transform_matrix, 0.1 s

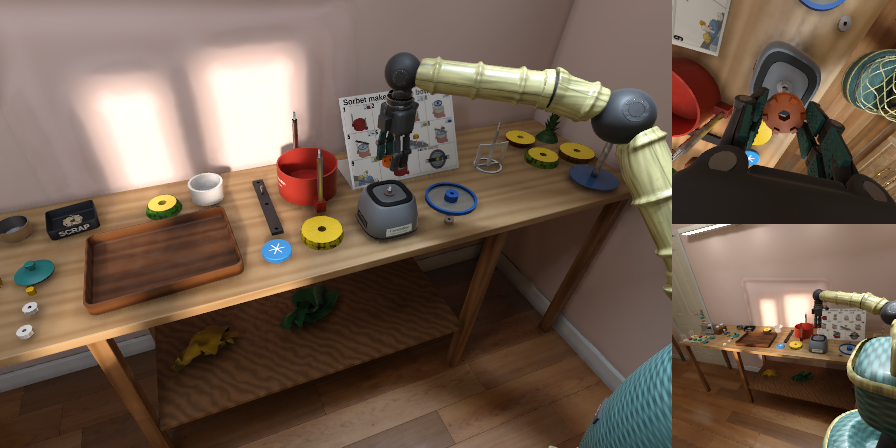R 879 -139 235, 0 1 -100, -96 27 0, 49. Base. Camera 339 680 816, 51 -57 -65, -73 -68 2
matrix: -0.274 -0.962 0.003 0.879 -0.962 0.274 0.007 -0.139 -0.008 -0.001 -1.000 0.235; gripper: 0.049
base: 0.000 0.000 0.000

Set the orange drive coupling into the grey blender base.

matrix: -0.276 -0.961 0.003 0.878 -0.961 0.277 0.008 -0.145 -0.008 -0.001 -1.000 0.201; gripper: 0.039
